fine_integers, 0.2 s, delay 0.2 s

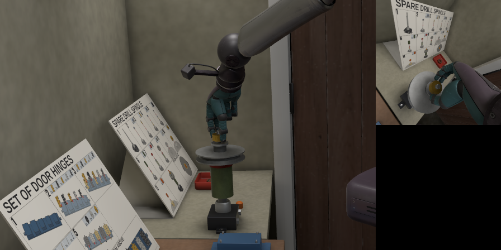R 494 184 231, -1 0 -100, 91 -41 -1, 38, tips 15 20 125, 24 73 126, 6 74 125, -10 42 64, -22 40 57. Base. Camera -563 1080 559, 78 -59 -21, -61 -79 -7
49405,18427,23054,-26357,-16958,204,3789,1487,2034,12459,2402,7294,12558,597,7353,12540,-988,4151,6381,-2161,4013,5738,0,0,0

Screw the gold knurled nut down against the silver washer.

49288,18518,23102,-19440,-24688,141,3796,1449,1967,12459,2401,7300,12556,596,7358,12536,-988,4047,6549,-2167,3918,5928,-11,13,2
